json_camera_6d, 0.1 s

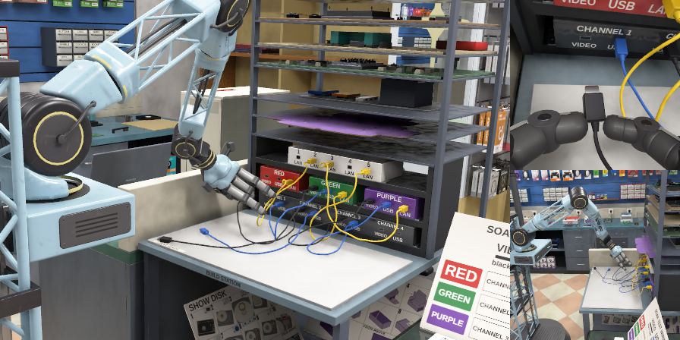R -35 86 1832, 54 61 58, 70 6 -71, 13, tips 0 -19 158, 30 94 176, 0 17 160, -30 95 176. Base. Camera 579, 3 -97 -23
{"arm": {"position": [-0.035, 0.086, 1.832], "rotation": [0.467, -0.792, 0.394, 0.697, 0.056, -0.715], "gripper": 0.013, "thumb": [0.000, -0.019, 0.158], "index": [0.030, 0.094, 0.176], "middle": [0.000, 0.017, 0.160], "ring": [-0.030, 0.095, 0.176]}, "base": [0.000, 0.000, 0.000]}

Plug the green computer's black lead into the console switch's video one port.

{"arm": {"position": [-0.017, 0.093, 1.858], "rotation": [0.464, -0.794, 0.393, 0.700, 0.057, -0.712], "gripper": 0.000, "thumb": [0.000, -0.010, 0.154], "index": [0.030, 0.095, 0.176], "middle": [0.000, 0.002, 0.152], "ring": [-0.030, 0.095, 0.176]}, "base": [0.000, 0.000, 0.000]}
